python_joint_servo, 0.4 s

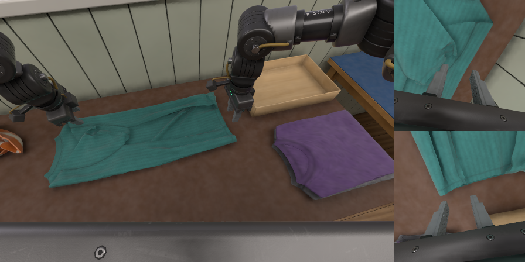R joints 99 17 -109 99 -73 6 -112, 514 -126 113, 0 0 -100, 97 24 0, 39. L joints 113 56 -127 122 -64 -17 85, 492 398 131, 31 8 -95, 86 39 32, 40. Torso joints 732. Base. Head 0 57. Camera 120 0 614, 54 0 -84, 0 -100 0
right.servo_j([1.726, 0.288, -1.899, 1.734, -1.267, 0.098, -1.949])
right.gripper.move(0.039)
left.servo_j([1.970, 0.984, -2.214, 2.125, -1.113, -0.288, 1.482])
left.gripper.move(0.040)
torso.move(0.732)
base.move(0.000, 0.000, 0.000)
head.move(-0.002, 1.000)

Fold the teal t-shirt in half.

right.servo_j([1.724, 0.273, -1.898, 1.719, -1.267, 0.102, -1.957])
left.servo_j([1.975, 1.006, -2.216, 2.136, -1.121, -0.291, 1.480])
base.move(0.000, 0.000, -0.001)
